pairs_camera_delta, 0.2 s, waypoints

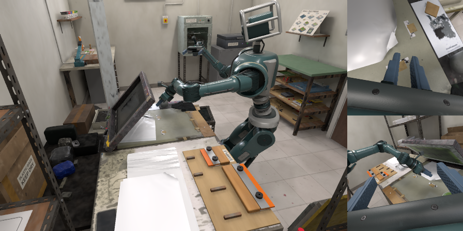R 131 -463 1559, -38 50 -78, -92 -12 37, 110. L -101 -80 1420, -59 55 59, 38 -46 80, 20. Base. Camera 701, -2 -88 -47

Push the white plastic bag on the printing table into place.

R: position x=+0 y=+0 z=+0 | L: position x=-1 y=+1 z=-1 rotation rx=-0.2 ry=-0.7 rz=+0.1 | base forward=+0 left=+0 turn_left=+0.0
